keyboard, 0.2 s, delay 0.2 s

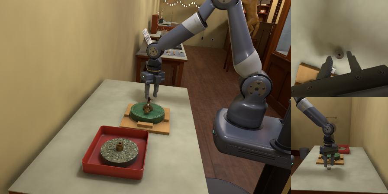R 59 407 920, 0 100 0, 82 0 57, 40. Base. Camera 440, 3 41 91, 100 -8 0

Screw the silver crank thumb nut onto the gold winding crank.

> d1 f4
